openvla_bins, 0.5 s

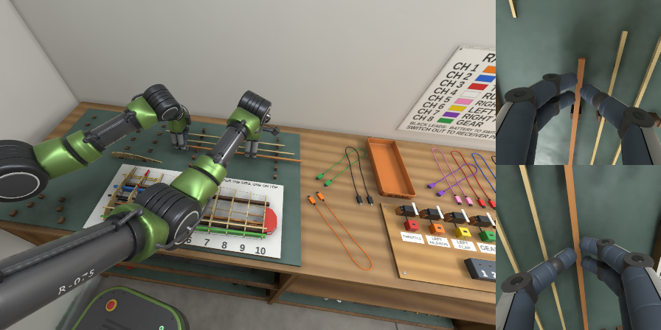R 13 -44 803, -6 70 71, -14 70 -70, 2, tips 0 -10 145, 12 9 147, -12 9 147. L -235 -76 818, -5 65 76, 13 -75 65, 2, tips 0 10 146, 12 -9 147, -12 -9 147. Base. Camera 650, 4 -62 -79

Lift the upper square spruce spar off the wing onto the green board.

128 130 130 128 128 128 0 128 128 128 128 127 127 128 128 128 128 130 131 128 128 128 0 128 128 128 128 128 128 128 128 128 128 128 128
